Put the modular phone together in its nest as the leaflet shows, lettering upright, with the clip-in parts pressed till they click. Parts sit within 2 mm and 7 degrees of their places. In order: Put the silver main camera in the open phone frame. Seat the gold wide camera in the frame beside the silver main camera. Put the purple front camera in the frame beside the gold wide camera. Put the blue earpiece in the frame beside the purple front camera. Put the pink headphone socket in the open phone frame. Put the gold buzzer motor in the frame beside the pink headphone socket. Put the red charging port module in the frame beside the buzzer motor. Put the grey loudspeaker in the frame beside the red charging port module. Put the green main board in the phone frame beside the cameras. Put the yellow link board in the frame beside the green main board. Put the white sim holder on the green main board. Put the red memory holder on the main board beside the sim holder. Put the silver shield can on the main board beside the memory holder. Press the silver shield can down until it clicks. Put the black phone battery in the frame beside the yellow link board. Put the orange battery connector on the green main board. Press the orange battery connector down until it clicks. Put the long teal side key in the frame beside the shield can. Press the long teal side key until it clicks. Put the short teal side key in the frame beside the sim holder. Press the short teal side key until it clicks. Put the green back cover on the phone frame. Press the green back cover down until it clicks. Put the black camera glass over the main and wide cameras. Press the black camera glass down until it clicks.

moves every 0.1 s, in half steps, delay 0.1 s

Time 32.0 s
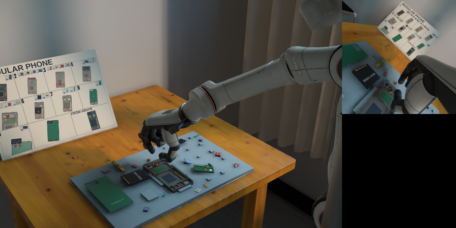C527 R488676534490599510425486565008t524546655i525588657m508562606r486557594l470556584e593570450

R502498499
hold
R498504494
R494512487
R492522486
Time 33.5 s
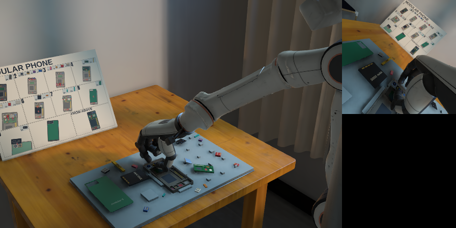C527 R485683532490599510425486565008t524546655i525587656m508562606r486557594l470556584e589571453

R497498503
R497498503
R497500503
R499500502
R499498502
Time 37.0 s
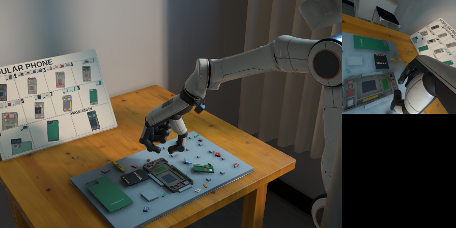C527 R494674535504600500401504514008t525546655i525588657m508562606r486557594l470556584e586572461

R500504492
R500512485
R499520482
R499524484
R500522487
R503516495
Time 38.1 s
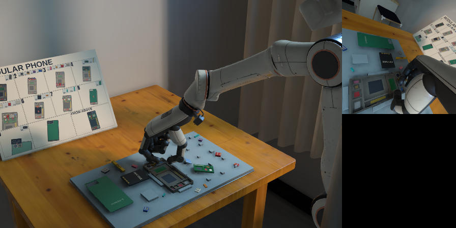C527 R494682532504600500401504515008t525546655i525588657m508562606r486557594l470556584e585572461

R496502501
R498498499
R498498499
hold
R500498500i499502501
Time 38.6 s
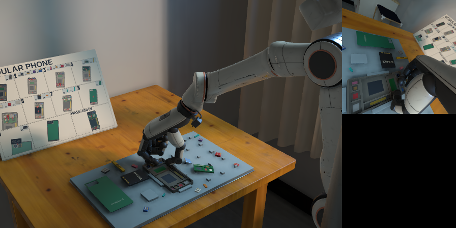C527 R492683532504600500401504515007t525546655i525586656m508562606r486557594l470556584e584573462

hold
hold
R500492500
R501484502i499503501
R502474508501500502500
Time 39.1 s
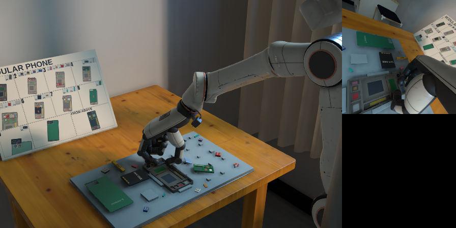C527 R492683532504600500401504515007t525546655i525586656m509562605r486557594l470556584e584573462

R506470515501500504500i500501500
R508472519502500506500i500499500
R504482515
R503490510499502502500
hold
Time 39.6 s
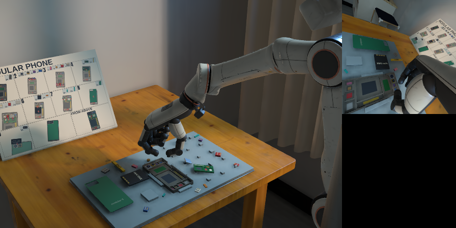C527 R493677535501600501401501515008t525546655i525588657m509562606r486557594l470556584e586572461

R502498499501500502500
hold
hold
R507498504500508500500t500503500i501497500
R514498511500516500500t500501499i501498499m500500499
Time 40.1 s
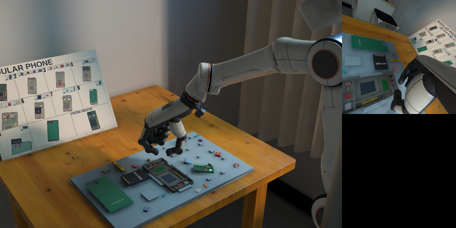C527 R493676536500600501401500515008t525546655i525588657m509562606r486557594l470556584e586572461

R525498520500532500500t500503499i500496498m500500496r500501497l500500498
R533498528500546500500t500499500i500499500m501500500r500501500l500500501
R536498531502550499500t500501500i500498500m500500501r500500499l501500500
R534498530502548499500t500503499i500496499m500500497r500500497l501501497
R534498530502548499500t499500500i500499500m500500501r500499501l501500500
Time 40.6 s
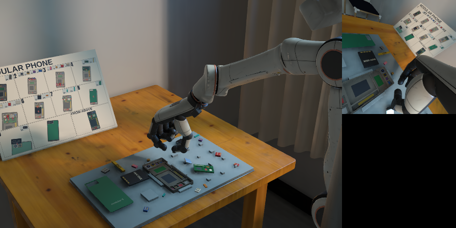C527 R499676542500600500411500546005t525547654i526585657m509562605r486558593l470556584e590571457

R531498528501546498500t500502499i500498499m500500501r500500501l500499500
R529498527501544498500t500500501i500501501m500500503r500500503l500500502
R529496527503542497500l500500501
R531498526503544497500
R531498528503544497500
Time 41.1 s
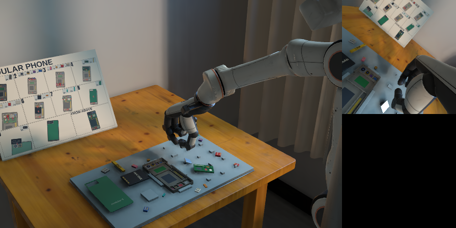C527 R507676549499600499438500579002t524549654i526584657m509561605r486557594l470556584e592571454

R532498530501546498500
R534500532501552498500
R542500538503560497500
R546498543503566497500
R547496547501570498500
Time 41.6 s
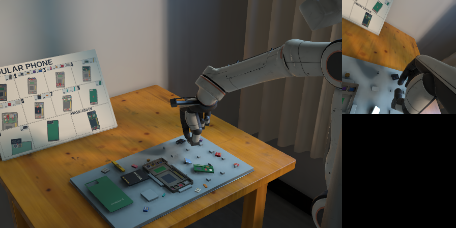C527 R516676558499600500481500598002t524549655i526584657m509562605r486557594l470555584e590571455

R544498543501566496500
R540498538501560496500
R531500528501546496500
R522500519501530496500
R511498509501516498500
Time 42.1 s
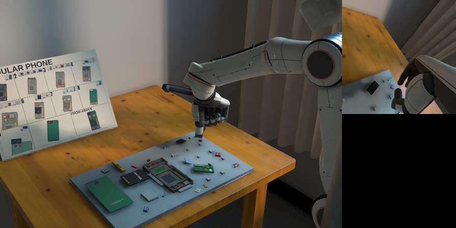C527 R527676569499600500537501593002t524549655i526584657m509562605r486557594l470555584e583573463

R505498503
hold
hold
R502500499
R497508503
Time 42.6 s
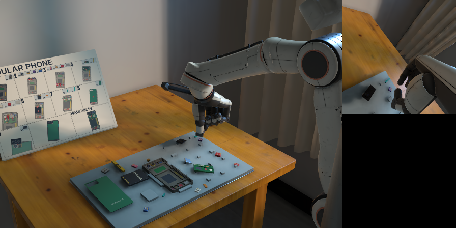C527 R528676570500600500544500590002t524549655i526584657m509562605r486557594l470555584e582574465

R490518507
R486528508
R487534506500502500500
R492526502
R498516501
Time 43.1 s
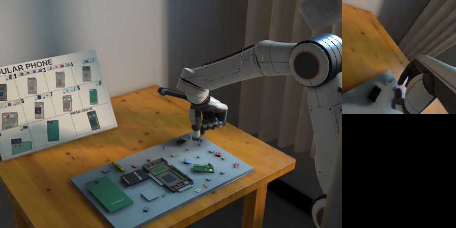C527 R526682572500600500544500590002t524549655i526584657m509562605r486557594l470555584e578576469

R502508499
hold
R501500498
Rt500503500i500497500
Rt500505500i500495500
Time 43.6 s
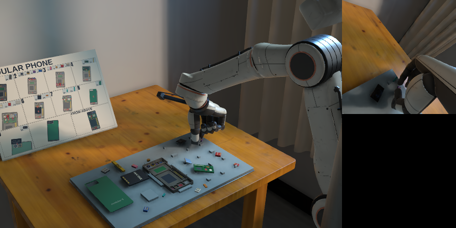C527 R525685572500600500544500590002t524549655i526584657m509562605r486557594l470555584e577576470

R502498499i500495500
Rt500504500i501495500
Rt500500499i500498499
Rt501502498i501497497m500500498r500500498l500500498
Rt501504497i501495496m500499495r500500496l501500496
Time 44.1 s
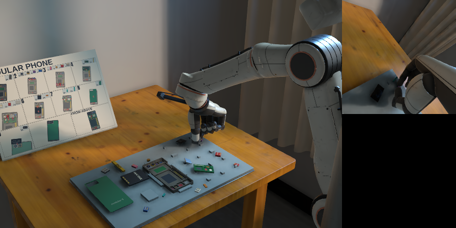C527 R525685572500600500544500590000t524552655i526580657m509562605r486557594l470555584e577576470

Rr500500496l501501496
Rt500505498m500500495r500500496l501501496
Rm500500495r500500496l501501496
Rr500500496
Rm500500496r500501496l500501497
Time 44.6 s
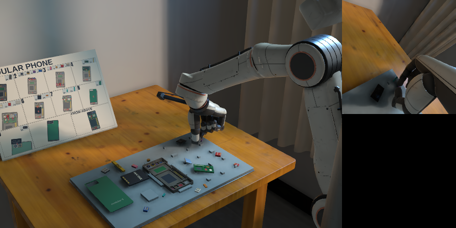C527 R525685572500600500544500590000t525552654i526580656m509561597r486557587l470557578e577576470

Rm500500496r500501496l500501497
R502498499
R502492499i501495498m500501497r499501496l500501497
R501484498500498500500
R498474494502492499500m500502498r499502498l500501498
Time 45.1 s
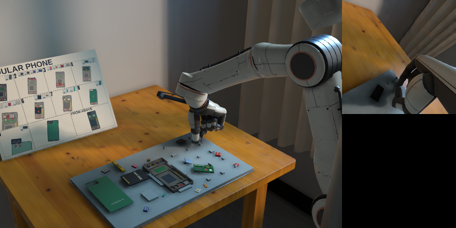C527 R525684572500600500544500590000t524552655i526580657m509562592r486558581l470558573e577576470

R493470490502482501500
R484470482503466503500m500502498r500502499
R478476473503450503500
R470482467506436505500
R467488464506430507500
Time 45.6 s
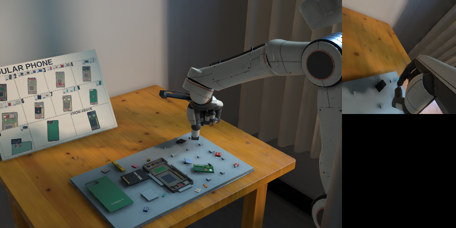C527 R521678567499600503515498599000t524552655i526580657m509564589r486560580l469559572e583573462

R472494467502438508500
R481496476502454506500
R482498480502458506500
R484498480500462506500
R487498485500468506500
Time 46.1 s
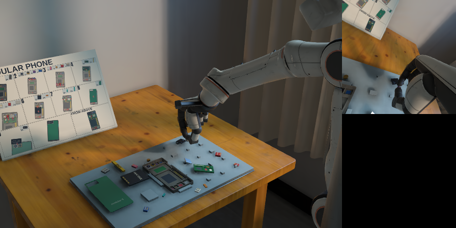C527 R513677560494600504465494593000t524552655i526580657m509564589r486560580l469559572e591571455

R488498487500470506500
R488498487500472506500
R488498487499472504500
R488498487499472504500
R488500487497470505500
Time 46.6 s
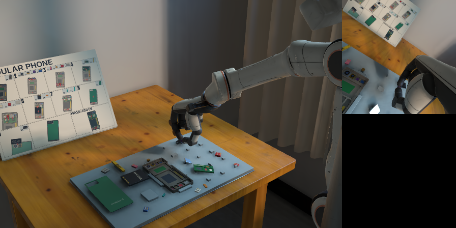C527 R509677556491600502440493580000t524552655i526580657m509564589r486560580l469559572e592571455

R485498486497470505500
R485498486500468506500
R485498484500468506500t501506497
R482500482497464505500
R477498478495452506500
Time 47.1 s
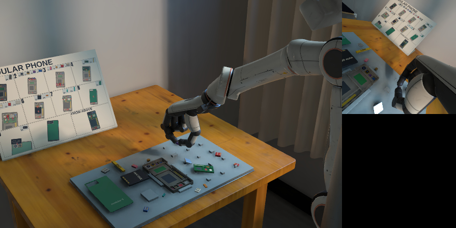C527 R505677552488599499420491559000t525552654i526580657m509564589r486560580l469559572e591571458

R470498475494440508500
R464498471494434508500
R463500467494428508500
R461500466492422507500
R459500466489422505500
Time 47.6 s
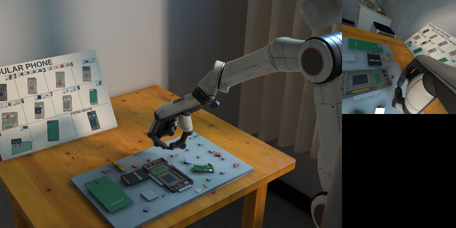C527 R496677544488599489401488503000t525552654i526580657m509564589r486560580l469559572e584575471

R464500469489430505500
R469500472488440503500
R477500478490456501500
R485500486494472500500
R494498493496486501500
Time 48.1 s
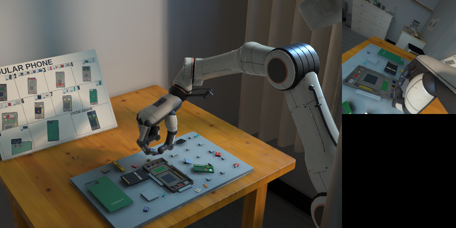C527 R487677536495597478414485452000t525552654i526580657m509564589r486560580l469559572e571586488

hold
hold
R505506496497500497500
R506512492496498495500
R505520490496498495500
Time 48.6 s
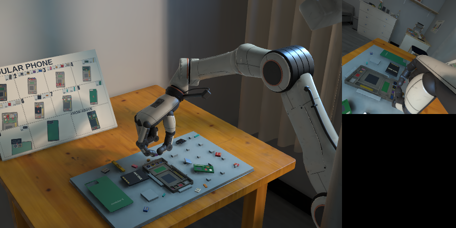C527 R487678535497597476416485448000t525552654i526580657m509564589r486560580l469559572e568589491

R507522490
R505520490499500498500
R504512493
R501506498
R502502499
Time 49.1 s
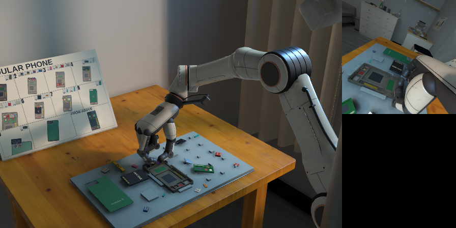C527 R488683533500597475416486448000t525552654i526580657m509564589r486560580l469559572e567590491

R502502501
R503502503
R504502505
R503500503502500499500
R504500499515498502500
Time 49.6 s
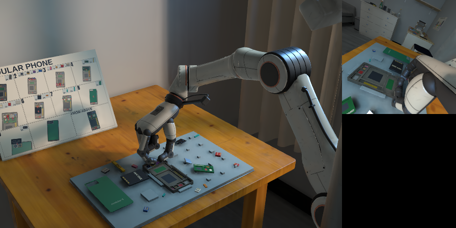C527 R488683534500597475416487448000t525553654i526580657m509564589r486560580l469559572e567590492

R503500495526498505500t500503499i500496498
R502500493520498505500t500501500i500498499
Rt500499500i500501500
Rt500499500i500502500
Rt500498500i500503500
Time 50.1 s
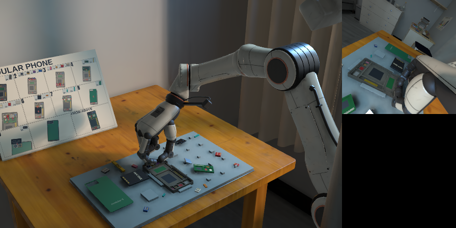C527 R488684534498599488416492446000t525553654i526581657m509564589r486560580l469559572e570585486

Rt500497500i500503500
hold
Rt500497501i500502501
Rt500497501
Rt500497501
Rt500497501
R504494499t500497501r501500500l499500500
R502486499502500501500
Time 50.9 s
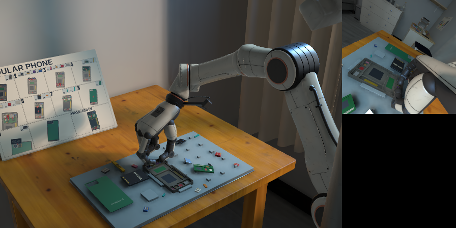C527 R488684534498599487417492446003t525550653i526584657m509564589r486560580l469559572e570586486

R497474503508502500500m500500501r500500501l500500501
R493466506514502498500t499502500i499500499m500499507r500498506l500499502
R492470509516500497500m500499508r499498505l502497507
R493478510516500497500m500500508r500496506l501498505
R495488506510500499500m499501506r499499507l501498508
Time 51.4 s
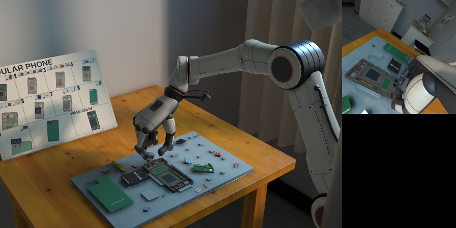C527 R487677536500600497416499446003t525549654i525585657m509563596r486558585l469556577e571583481

Rm500500503
Ri500499500m500500503r500501505l501499505
R502498499m500500503r500500503
hold
Rm500500502
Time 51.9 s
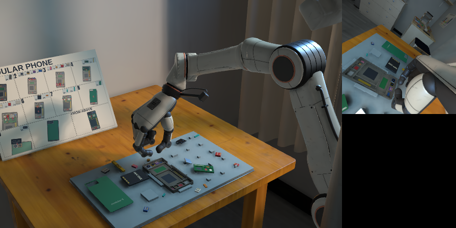C527 R486677537500600500416500446003t524550654i525584657m509563602r486557593l470555584e571582481

Rm500499502
R502496499
Rm500499502
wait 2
R500498487500504500500
R501498475500510500500
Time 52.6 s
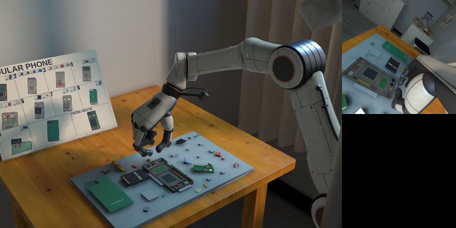C527 R486676537500600500416500446002t524550654i525584657m509562605r486557593l470555584e571582481

R501498452502520501500
R499496432502530501500
R498496413500540500500
R497496405500544500500
R498496399501546502500
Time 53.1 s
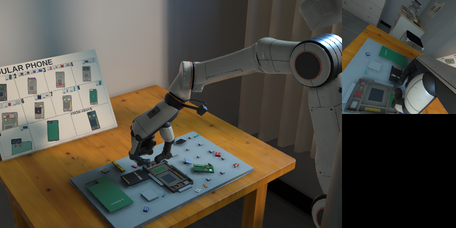C527 R485677520501600500404501470002t524550654i525584657m509562605r486557593l470555584e579575467

R498496399501544502500
R498496413502538501500
R497498426502534501500
R498498430501532502500
R498498436498528501500
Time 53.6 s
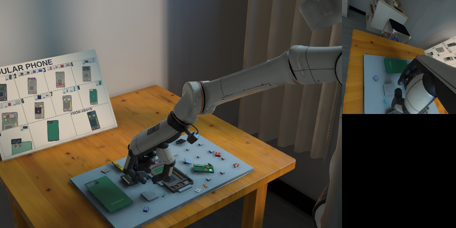C527 R483676497500600501400500508002t524550654i525584657m509562605r486557593l470555584e594570448

R498496444500524500500
R499498452500520500500
R500498463500516500500
R501498475498512501500
R500496487
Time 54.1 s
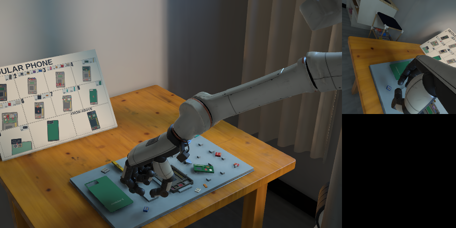C527 R483676484500600501404500528002t524550654i525584657m509562605r486557593l470555584e603570443

hold
hold
hold
hold
R498508494
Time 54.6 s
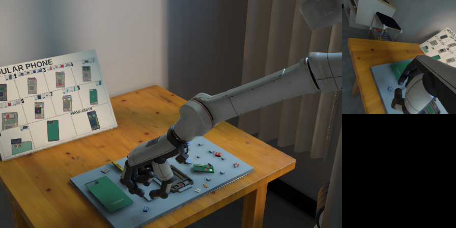C527 R483676483500600500404500529002t524550654i525584657m509562605r486557593l470555584e604570443

R496518487
R497530484
R498534486
R499528490
R501518496
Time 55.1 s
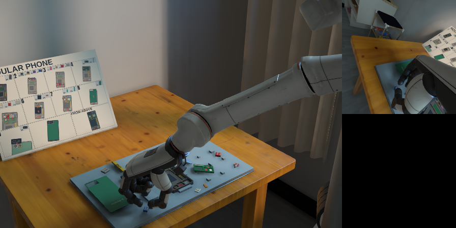C527 R481683479500600500404500529002t524550654i525584657m509562605r486557593l470555584e601570444

R502508499
R502504501
hold
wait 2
Rt500504501i501495500
hold
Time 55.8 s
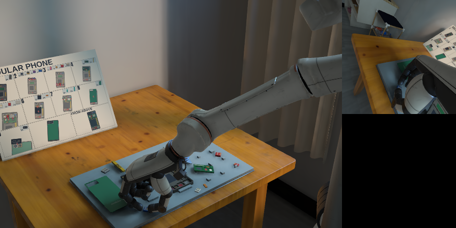C527 R481685479500600500404500529002t524550654i525584657m509562605r486557593l470555584e600570445

Rt500504500i501494500
Rt500504500i500495500
Rt500501499i500498499
Rt501503497i501496497m500500497r500500497l500501498
Rt501505496i501495496m500499495r500500496l501501496
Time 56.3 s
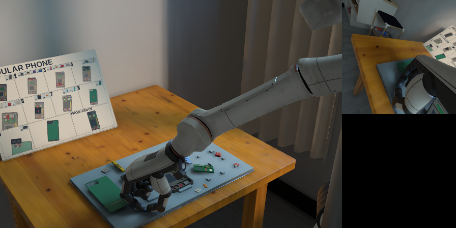C527 R481685479500600500404500529000t524553656i526580658m509562605r486557593l470555584e600570445

Rr500500496
Rt501506497i501494497m500500495r500500496l501501496
Rm500500495r500500496l501501496
Rr500501496
Rm500500496r500501496l500501497
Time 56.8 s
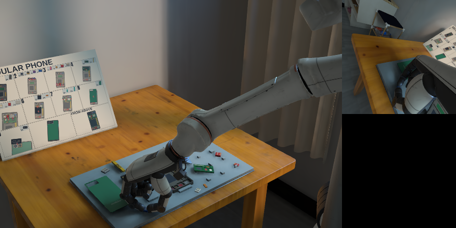C527 R481685479500600500404500529000t524552655i526579657m509561597r486557587l470557578e600570445

Rm500500496r500501496l500501497
R502494499
R502488499m500501497r499501497l500501497
R501478504500504500500
R502472508500512500500m500502498r499502498l500501498
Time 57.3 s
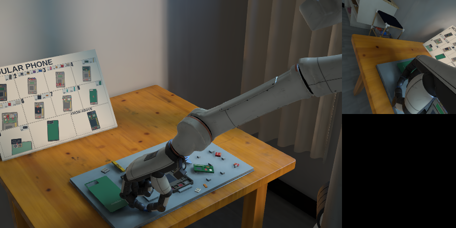C527 R481684479500600500404500529000t524552655i526579657m509562592r486558582l470558574e600570445

R503472512498522501500
R505478517498532499500
R504480522498540499500m500501499r500502499
R505484526496548499500
R506490529496554501500
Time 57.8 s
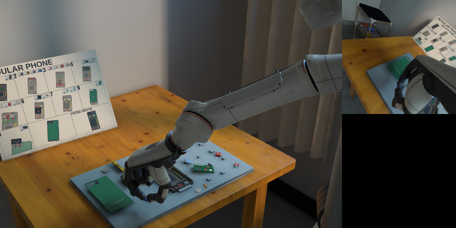C527 R482678483500600498414501551000t524552655i526579657m509564590r485560580l469559572e603570444

R506494534498558501500
R506496536498566501500
R509500539496574501500
R508500541496578501500
R507500540496578501500
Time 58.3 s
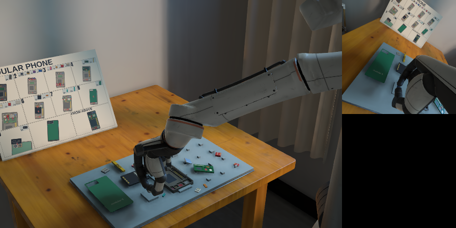C527 R483676491495600494457503590000t524552655i526579657m509564589r486561579l469559572e598570445

R509500539499578502500
R509502539499576502500
R509502539499578504500
R509502537499576504500
R509502537499576504500
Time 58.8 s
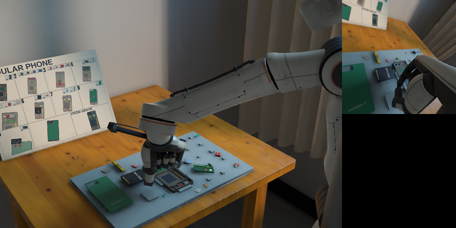C527 R485676502485599497528507596000t524552655i526579657m509564589r486561579l469559572e583571449

R508502535501576502500
R508502535501578504500
R508502535501576504500
R506502536501576504500
R506502536503578503500
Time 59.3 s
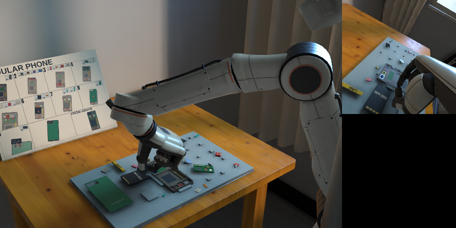C527 R487676513482598510584510553000t524552655i526579657m509564589r486561579l469559572e566577455

R506504536503578503500
R504502536505578503500
R504502536505576503500
R502502537505576503500
R503502539505578503500
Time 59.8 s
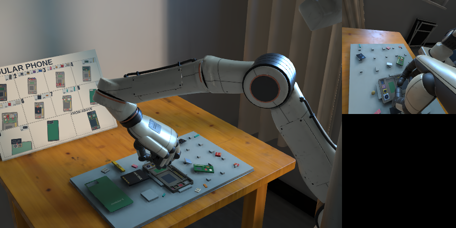C527 R488676524492596525598513483000t524552655i526579657m509564589r486561579l469559572e551587467

R503502539504576501500
R504502534504568501500
R502502529504556501500
R502500520504540501500
R501500512502522501500
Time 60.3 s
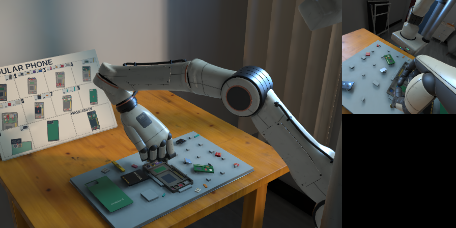C527 R489676534511595529566515427000t524552655i526579657m509564589r486561579l469559572e543599480

R504498505501510502500
R502498501
hold
hold
R504504501502500499500
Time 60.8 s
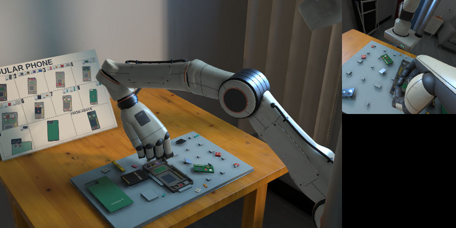C527 R490676535513595529558516420000t524552655i526579657m509564589r486561579l469559572e543601483

R507510502501500498500
R509518504501500498500
R510524505503500497500
R508520506
R506514505
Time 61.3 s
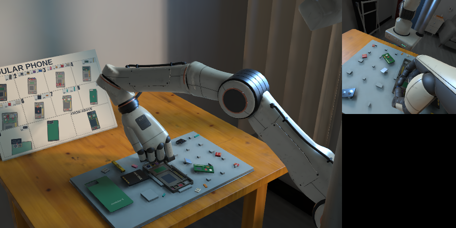C527 R491680536515594531558516420000t524552655i526579657m509564589r486561579l469559572e542602483

R505506503
R504504499
R501500498
R501498496
R500498494
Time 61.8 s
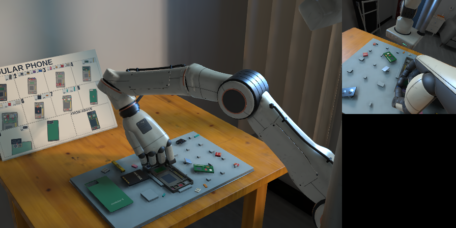C527 R492683537516594531558516420000t524552655i526579657m509564589r486561579l469559572e542602483

R502498493498500501500
R504498499487500506500
R506500505475502514500
R504500507469504515500
R504500507471504515500t500505498i500496498
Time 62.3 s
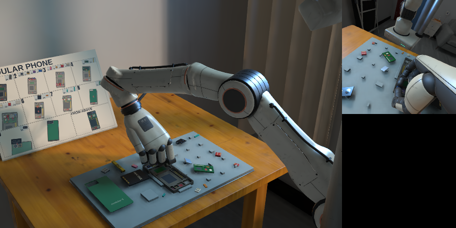C527 R492683536511597522557512419000t525552655i526579657m509564589r486561579l469559572e543602486

R503500503484502509500t500502499i500499499
R504502501t500499500i500501500
Rt500498500
R502502499500500500500t500497500i500502500
Rt500496500i500503500
